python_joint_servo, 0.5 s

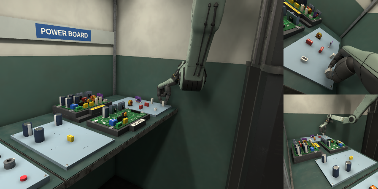R joints 81 28 71 32 -81 -61, 290 -584 36, 0 0 -100, 94 -34 0, 1, tips 20 41 149, 22 69 150, 8 52 87, -13 48 77. Torso joints 668. Camera 93 596 370, 27 -93 -24, -96 -29 4
arm.servo_j([1.414, 0.486, 1.244, 0.558, -1.406, -1.066])
arm.gripper.move(0.001)
arm.move_thumb(0.020, 0.041, 0.149)
arm.move_index(0.022, 0.069, 0.150)
arm.move_middle(0.008, 0.052, 0.087)
arm.move_ring(-0.013, 0.048, 0.077)
torso.move(0.668)

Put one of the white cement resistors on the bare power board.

arm.servo_j([1.398, 0.442, 1.406, 0.518, -1.459, -0.926])
arm.gripper.move(0.000)
arm.move_thumb(0.022, 0.061, 0.142)
arm.move_index(0.025, 0.051, 0.143)
arm.move_middle(0.008, 0.052, 0.080)
arm.move_ring(-0.013, 0.049, 0.071)
